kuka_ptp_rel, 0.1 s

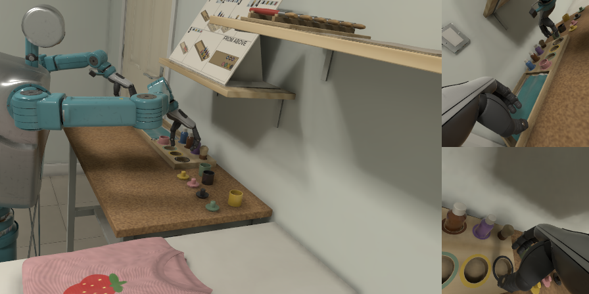R joints 110 21 -90 89 58 -99 100, 628 -122 78, 0 0 -100, 82 -57 0, 58, tips 15 10 124, 21 83 126, 4 83 125. L joints 86 78 -57 122 84 -58 14, 526 288 122, 15 -9 -98, -85 49 -18, 23, tips 15 -28 124, 21 -65 125, 4 -66 125. Torso joints 170. Base. Camera 13 -1403 563, 49 81 -32, 87 -47 15

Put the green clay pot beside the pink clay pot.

R: PTP_REL {A1 -0.08, A2 2.23, A3 -0.34, A4 -0.39, A5 -0.34, A6 1.68, A7 -2.06}
R: GRIP(57.8)
L: GRIP(23.0)
